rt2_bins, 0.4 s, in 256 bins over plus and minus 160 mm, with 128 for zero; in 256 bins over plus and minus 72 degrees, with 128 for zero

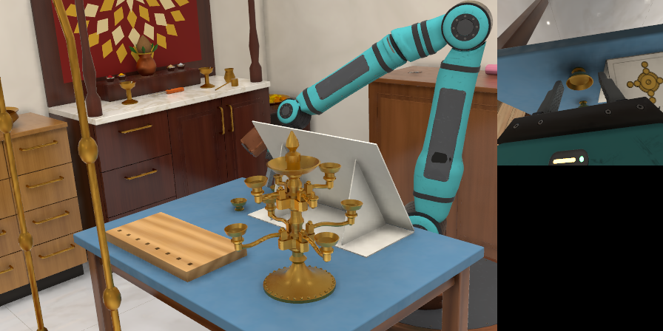R 426 -200 31, 36 20 -91, -50 87 0, 66. Base. Camera 1002 1486 642, -27 -92 -29, -95 30 -7

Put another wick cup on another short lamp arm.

0 128 128 128 128 128 128 177 128 128 128
